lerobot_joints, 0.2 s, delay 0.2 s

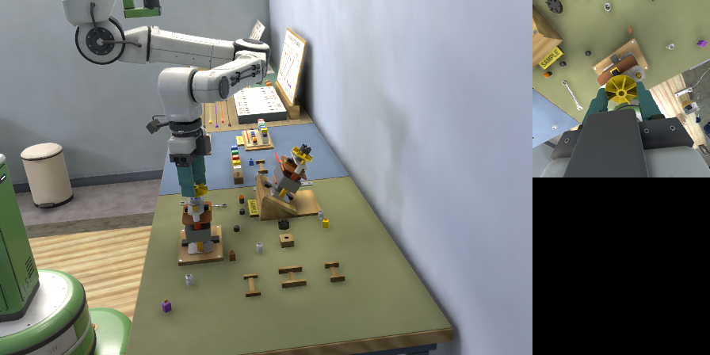R joints -9 77 95 124 -76 -93 -93, 528 -265 159, 1 0 -100, -38 -93 0, 53. Torso joints 439. Base. Camera 606 -1280 608, 8 91 -40, 99 -11 -6
{"j1.pos": -9.2, "j2.pos": 77.4, "j3.pos": 95.2, "j4.pos": 124.3, "j5.pos": -76.4, "j6.pos": -92.8, "j7.pos": -93.1, "grip.pos": 56, "t1.pos": 439.2, "forward.pos": 0.0, "left.pos": 0.0, "turn_left.pos": 0.0}

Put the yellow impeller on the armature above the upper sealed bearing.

{"j1.pos": -9.4, "j2.pos": 76.2, "j3.pos": 98.2, "j4.pos": 123.3, "j5.pos": -73.7, "j6.pos": -91.0, "j7.pos": -92.5, "grip.pos": 51, "t1.pos": 439.2, "forward.pos": 0.0, "left.pos": 0.2, "turn_left.pos": 0.0}
